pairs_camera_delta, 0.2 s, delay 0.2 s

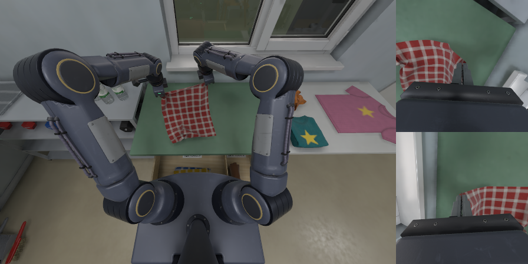R 58 -280 739, 15 12 98, 24 96 -15, 2. L -201 -208 726, -8 23 97, -25 -95 20, 2. Base. Head 0 60. Camera 1480, 0 -49 -87

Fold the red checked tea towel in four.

R: position x=-2 y=-3 z=+10 rotation rx=+0.8 ry=+0.1 rz=+0.0 grip=-2 | L: position x=-2 y=-3 z=+10 rotation rx=+0.9 ry=-0.1 rz=+0.0 grip=-2 | base forward=+0 left=+0 turn_left=+0.0
